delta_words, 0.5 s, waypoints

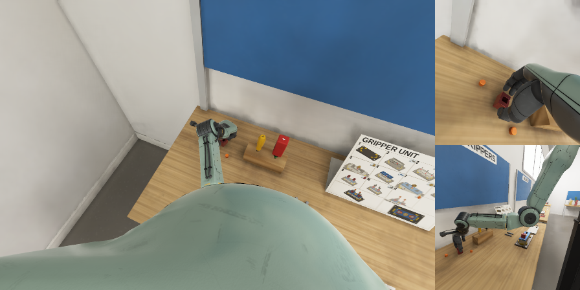R 30 896 563, 0 100 0, 66 0 75, 46, tips 19 24 149, 31 89 150, 8 88 150, -13 49 80. Base. Camera 942, 0 86 51, 100 0 0

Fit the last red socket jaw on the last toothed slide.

R down 14 tipaway 0 close 17t500508500i500490500m501490500r500500500 B500500500
